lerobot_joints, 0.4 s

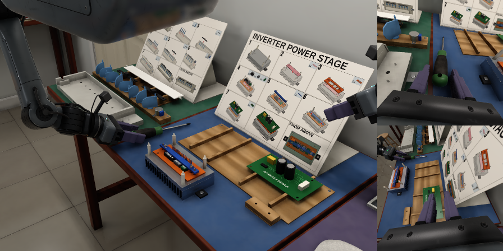R joints 59 59 -91 98 -30 18 -137, 462 -166 207, 12 76 -64, 99 -16 0, 22. L joints 1 56 -93 84 59 0 -122, 274 331 21, 84 -27 -47, -30 -95 0, 48. Torso joints 593. Base. Camera -281 -431 601, 62 60 -51, 70 -72 -1
{"right_j1.pos": 58.7, "right_j2.pos": 59.0, "right_j3.pos": -90.9, "right_j4.pos": 98.1, "right_j5.pos": -30.0, "right_j6.pos": 18.3, "right_j7.pos": -136.5, "right_grip.pos": 23, "left_j1.pos": 1.4, "left_j2.pos": 56.3, "left_j3.pos": -93.3, "left_j4.pos": 83.9, "left_j5.pos": 59.3, "left_j6.pos": 0.4, "left_j7.pos": -121.9, "left_grip.pos": 51, "t1.pos": 592.7, "forward.pos": 0.0, "left.pos": 0.0, "turn_left.pos": 0.0}

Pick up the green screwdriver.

{"right_j1.pos": 58.7, "right_j2.pos": 59.0, "right_j3.pos": -90.8, "right_j4.pos": 98.1, "right_j5.pos": -30.0, "right_j6.pos": 18.3, "right_j7.pos": -136.5, "right_grip.pos": 23, "left_j1.pos": 1.3, "left_j2.pos": 56.3, "left_j3.pos": -93.2, "left_j4.pos": 83.9, "left_j5.pos": 59.3, "left_j6.pos": 0.3, "left_j7.pos": -121.9, "left_grip.pos": 5, "t1.pos": 592.7, "forward.pos": 0.0, "left.pos": 0.1, "turn_left.pos": 0.0}
